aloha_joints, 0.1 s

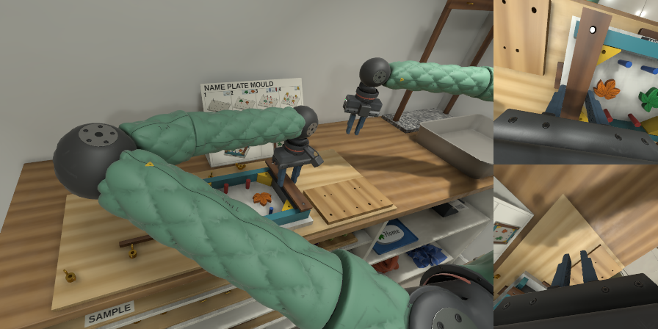R joints 112 43 -98 113 -73 90 -82, 683 -126 181, 0 0 -100, -47 -88 0, 19. L joints 115 51 -108 130 102 -81 77, 583 172 93, 1 0 -100, -3 100 0, 37. Torso joints 483. Camera 26 570 647, 73 -33 -60, -35 -93 9
[2.000, 0.890, -1.893, 2.260, 1.775, -1.415, 1.342, 0.34, 1.947, 0.745, -1.708, 1.978, -1.279, 1.568, -1.437, 0.18, 0.483]

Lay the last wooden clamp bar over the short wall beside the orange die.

[1.994, 0.889, -1.895, 2.262, 1.766, -1.410, 1.345, 0.25, 1.947, 0.745, -1.708, 1.978, -1.279, 1.568, -1.437, 0.18, 0.483]
